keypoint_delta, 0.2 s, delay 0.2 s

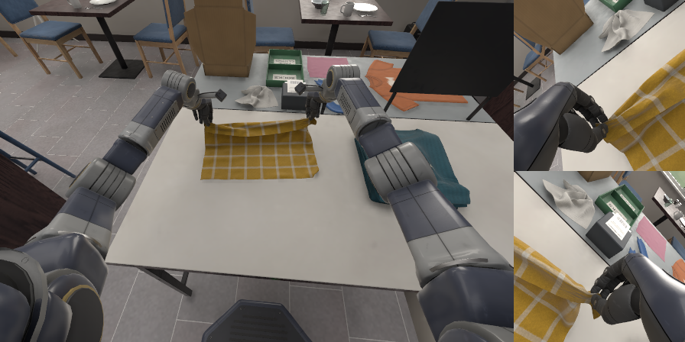R 200 505 646, 1 100 -2, -10 2 99, 0, tips 15 44 121, 21 56 125, 4 57 124, -13 53 122, -28 55 109. L -180 514 624, -1 100 -2, -7 -2 -100, 0, tips 16 -44 122, 20 -58 125, 4 -57 125, -12 -53 122, -27 -55 109. Base. Head 5 52. Camera 1430, 0 79 61, 100 0 0

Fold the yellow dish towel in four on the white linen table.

R501520483500501506499499515t502512495i499490496m500496498r500500500l500500500 L500519484500501512500499512t501487494i500511497m500504498r500499500l500500500 B500500500
